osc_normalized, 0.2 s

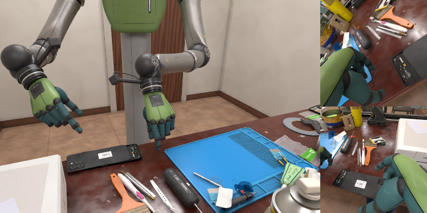R 610 -149 110, -15 59 -80, 97 23 -1, 59, tips 15 -4 125, 15 97 125, 7 44 74, -10 40 66, -22 39 59. L 604 55 32, 0 3 -100, -97 -24 0, 29, tips 15 -16 124, 15 -77 125, 6 -44 74, -10 -40 66, -22 -39 60. Camera 1145 19 382, -91 9 -41, 9 100 2

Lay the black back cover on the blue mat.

[0.054, -0.010, -0.033, -0.078, -0.020, 0.014, -0.24, 0.000, 0.000, 0.000, 0.000, 0.000, 0.000, 0.000, 0.000, 0.000, 0.000, 0.000, 0.000, 0.000, 0.000, 0.000, -0.028, 0.083, 0.121, 0.000, 0.000, 0.000, 0.39, 0.000, 0.000, 0.000, 0.000, 0.000, 0.000, 0.000, 0.000, 0.000, 0.000, 0.000, 0.000, 0.000, 0.000, 0.000]
